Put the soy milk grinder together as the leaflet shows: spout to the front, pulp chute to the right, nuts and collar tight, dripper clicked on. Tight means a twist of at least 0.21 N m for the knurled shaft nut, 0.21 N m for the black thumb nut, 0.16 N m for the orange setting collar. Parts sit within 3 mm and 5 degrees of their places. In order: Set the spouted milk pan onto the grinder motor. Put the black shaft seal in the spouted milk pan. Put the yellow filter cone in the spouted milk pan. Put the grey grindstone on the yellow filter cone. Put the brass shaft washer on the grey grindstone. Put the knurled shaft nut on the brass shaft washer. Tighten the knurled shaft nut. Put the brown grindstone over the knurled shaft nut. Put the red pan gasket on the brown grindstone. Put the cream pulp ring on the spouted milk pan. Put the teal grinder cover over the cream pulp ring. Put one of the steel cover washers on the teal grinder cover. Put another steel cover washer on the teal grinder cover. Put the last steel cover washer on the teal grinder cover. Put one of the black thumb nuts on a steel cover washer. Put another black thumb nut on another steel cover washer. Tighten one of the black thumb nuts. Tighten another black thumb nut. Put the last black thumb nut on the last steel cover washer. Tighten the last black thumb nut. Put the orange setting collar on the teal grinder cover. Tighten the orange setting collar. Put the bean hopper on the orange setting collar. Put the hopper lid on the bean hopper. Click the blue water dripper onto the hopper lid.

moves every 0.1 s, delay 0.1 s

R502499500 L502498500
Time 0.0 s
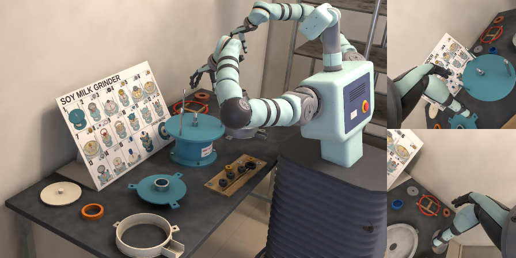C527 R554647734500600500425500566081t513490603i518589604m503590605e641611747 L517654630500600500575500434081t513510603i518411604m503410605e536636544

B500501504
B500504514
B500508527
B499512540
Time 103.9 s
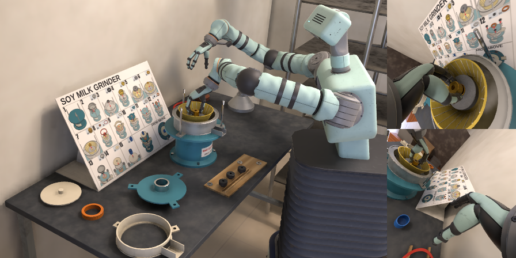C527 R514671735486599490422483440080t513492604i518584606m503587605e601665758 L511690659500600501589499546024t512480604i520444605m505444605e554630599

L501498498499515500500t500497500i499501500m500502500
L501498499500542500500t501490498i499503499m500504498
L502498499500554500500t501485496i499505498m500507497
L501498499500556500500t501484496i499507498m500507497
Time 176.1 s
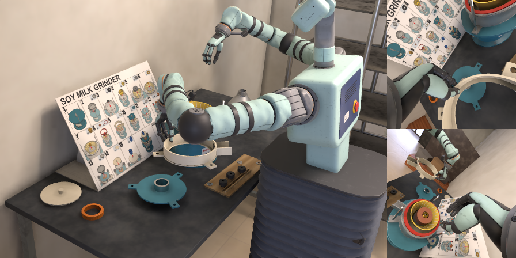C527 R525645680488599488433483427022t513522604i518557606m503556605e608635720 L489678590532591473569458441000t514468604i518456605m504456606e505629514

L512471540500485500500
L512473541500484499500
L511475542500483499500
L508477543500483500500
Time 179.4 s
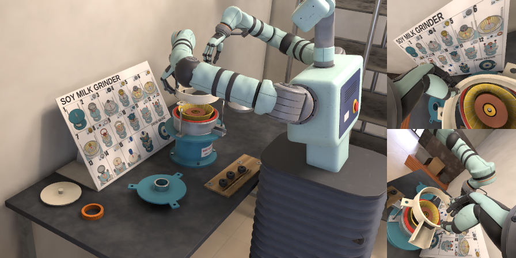C527 R525645680488599488433483427022t513522604i518557606m503556605e608635720 L490667655537593505592463508000t514468604i518456605m504456606e502620579

hold
L501499499
hold
Lt500486495i499508496
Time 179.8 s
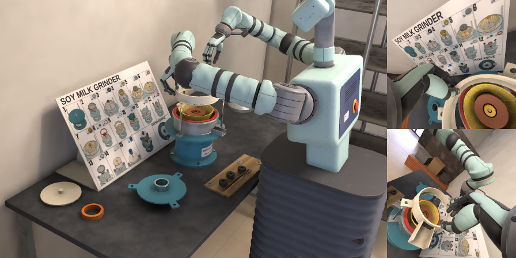C527 R525645680488599488433483427022t513522604i518557606m503556605e608635720 L490668655537593506592462508000t514468604i518456605m504456606e502620579

hold
L500499498
L500502498
L501505499
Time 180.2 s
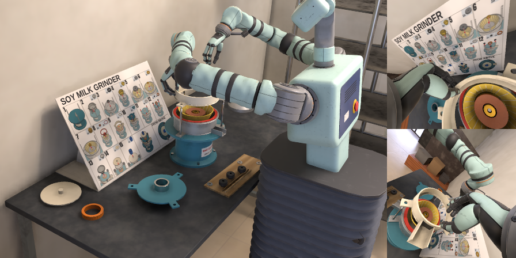C527 R525645680488599488433483427022t513522604i518557606m503556605e608635720 L489668655537593506592462508000t513468604i518456604m504456606e502620579

L501506499
L501506499
L501505498
L501504498
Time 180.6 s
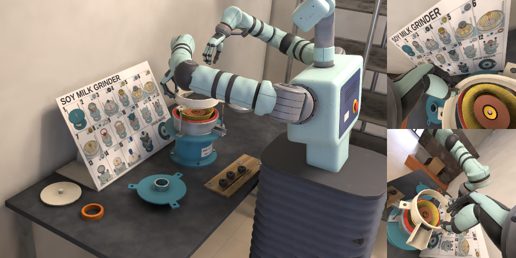C527 R525645680488599488433483427022t513522604i518557606m503556605e608635720 L490672655537593506592462508000t513468604i518456604m504456606e502622579

hold
hold
hold
L500498499
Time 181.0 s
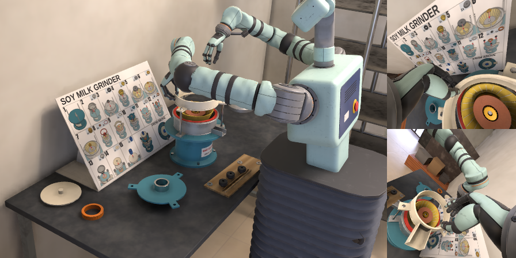C527 R525645680488599488433483427022t513522604i518557606m503556605e608635720 L490673655537593506592462508000t513468604i518456604m504456606e502623579

L500499500
L501504499
L501509499
L501513499
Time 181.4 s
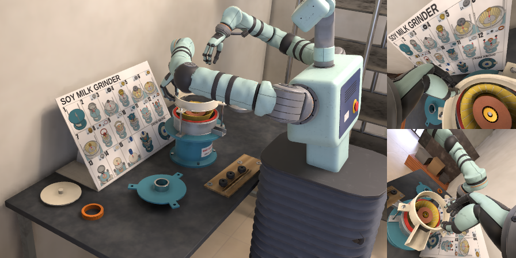C527 R525645680488599488433483427022t513522604i518557606m503556605e608635720 L489675655537593506592462508000t513468604i518456604m504456606e502624579

L501516498
L501515498
L500511499
L501508499
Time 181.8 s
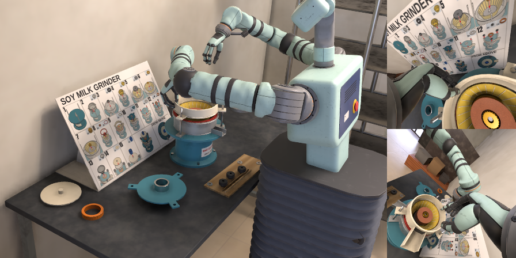C527 R525645680488599488433483427022t513522604i518557606m503556605e608635720 L489682655538593506592462508000t513468604i518456604m504456606e502628579

L501506498
hold
hold
hold
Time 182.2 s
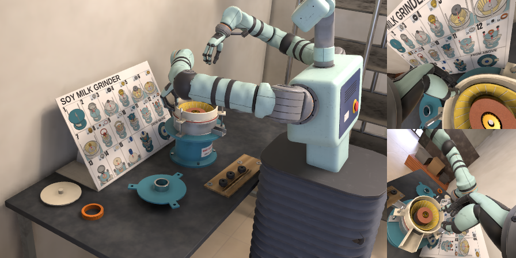C527 R525645680488599488433483427022t513522604i518557606m503556605e608635720 L489684655537593506592462508000t513468604i518456604m504456606e502629579

L500498499500500501500t500492497i499504498m500503498
Lt500501500i500501500m500501500
L501498499i500499500m500499500
Lt500501500i500498500m500498500
Lt500502500i500498500m500497500
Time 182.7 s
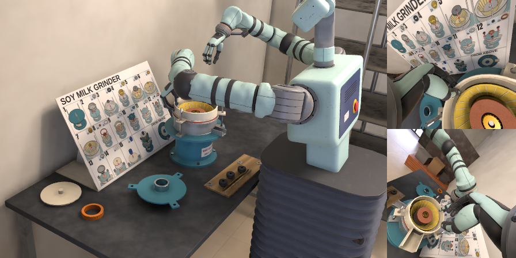C527 R525645680488599488433483427022t513522604i518557606m503556605e608635720 L489684655537593506593463508003t513470605i518454604m504455606e502629579

Lt500502500i500497500m500497500
Lt500508500i500491501m500489500
Lt500509500i500489501m500488500
hold
Lt499504500
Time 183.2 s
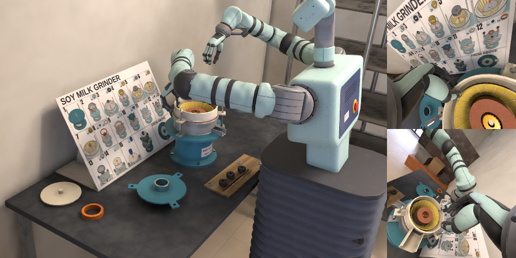C527 R525645680488599488433483427022t513522604i518557606m503556605e608635720 L489684655537593506593463508020t513477605i518445605m504444606e502629579

hold
L501497499
L501488499
L500478498500501500500t500501500i500498500m500499500
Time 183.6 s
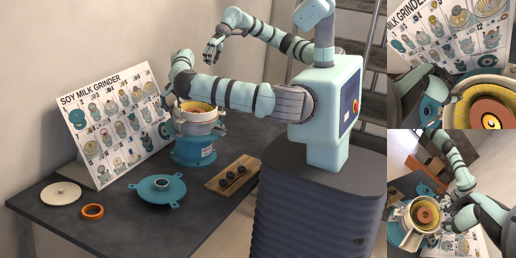C527 R525645680488599488433483427022t513522604i518557606m503556605e608635720 L489683655537593506593463508026t513480605i518442606m504442606e502628579

L498478496500504501500t500507500i500493500m500493500
L495484493500508502500t500512500i500487500m500488500
L486496483500516503500t500517500i500484500m500484500
L477508472501523505500t500516500i500485500m500485500
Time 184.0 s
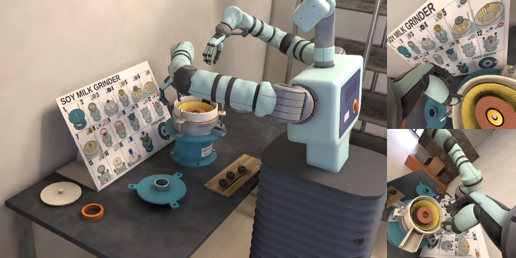C527 R525645680488599488433483427022t513522604i518557606m503556605e608635720 L487676653535594502594465499042t512488605i518433606m504433606e500626574

L475517464501526506500
L477522459501527506500m500495499
L481525457502527506500
L486527457503527506500
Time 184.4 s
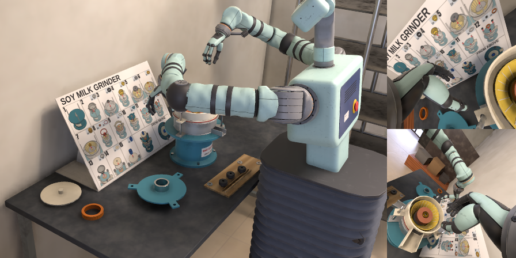C527 R525645680488599488433483427022t513522604i518557606m503556605e608635720 L477685637525597491588474461068t512501605i518421606m504421605e496636553

L491528456503527505500
L494528455504527505500
L498529455505526505500
L503529455505526504500
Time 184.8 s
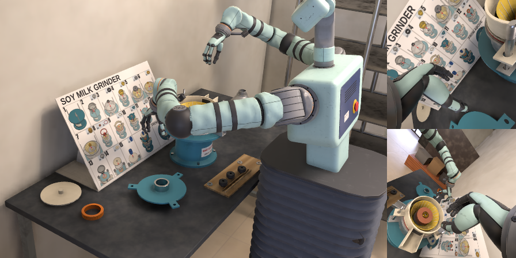C527 R525645680488599488433483427022t513522604i518557606m503556605e608635720 L473698617512599489567484427068t512501605i518421606m504420605e500644529

L507528455505526503500
L511528455505526503500
L515528456505526502500
L517526460505526501500
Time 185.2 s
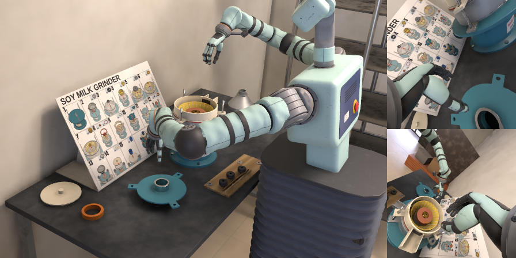C527 R525644680488599488433483427022t513522604i518557606m503556605e608635720 L476711597502600494534493406068t512501605i518421606m504420605e508645510

R501499500 L515519469505522501500
L512512480504517500500
L507505491502510499500
L503500498
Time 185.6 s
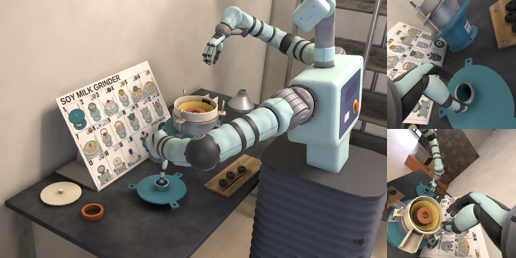C527 R525645680488599488433483427022t513522604i518557606m503556605e608635720 L482719586500600500505500400068t512501605i518421606m504420605e513646504

hold
hold
hold
hold
L501499501
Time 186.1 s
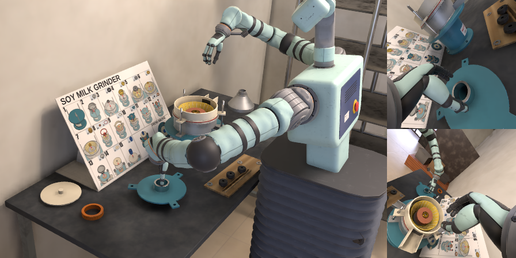C527 R525645680488599488433483427022t513522604i518557606m503556605e608635720 L482719586501600501503500400068t512501605i518421606m504420605e513646504

hold
L502498501
hold
hold
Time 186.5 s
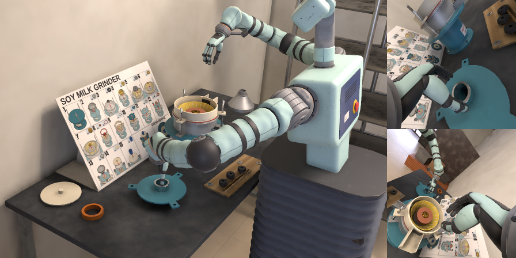C527 R525645680488599488433483427022t513522604i518557606m503556605e608635720 L482719586501600500503500400068t512501605i518421606m504420605e513646504

hold
L500507499500500501500
L500515499
L501516499
L501512500
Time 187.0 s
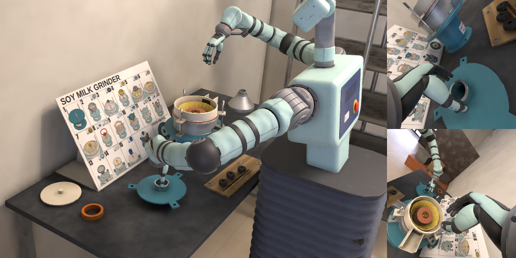C527 R525645680488599488433483427022t513522604i518557606m503556605e608635720 L482724586500600500503500400068t512501605i518421606m504420605e513650505

L501506500
hold
hold
Lt500498500i500501500m500503501
